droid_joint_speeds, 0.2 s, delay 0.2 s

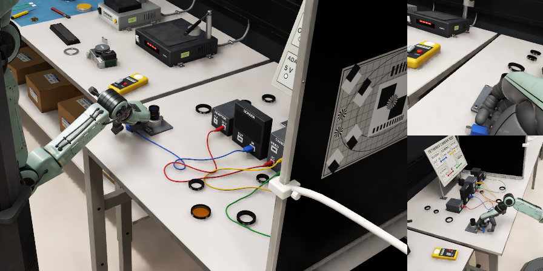R joints 36 -4 118 20 -72 11, 527 -189 14, 29 31 -91, 79 -61 5, 14, tips 22 33 128, 23 80 131, 8 52 90, -13 48 80. Torso joints 715. Base. Camera -1091 -648 1098, 83 10 -55, 15 -99 5

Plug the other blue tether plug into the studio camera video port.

[0.00, -0.08, 0.06, 0.00, 0.02, -0.01, 0.88, 0.000, 0.000, 0.000, 0.000, 0.000, 0.000, 0.000, 0.000, 0.000, 0.000, 0.000, 0.000, 0.000, 0.000, 0.000, 0.00]
